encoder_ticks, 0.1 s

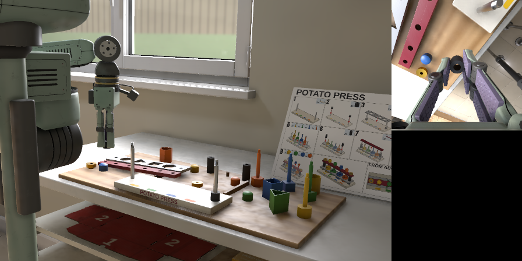R joints -99 106 66 128 63 98 17, 514 173 924, 0 1 -100, -78 -63 0, 19. Torso joints 572. Base. Camera -202 -748 1184, 75 63 -19, 65 -76 3
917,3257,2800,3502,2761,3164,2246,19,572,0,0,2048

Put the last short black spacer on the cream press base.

967,3308,2758,3487,2692,3163,2163,10,572,0,0,2048
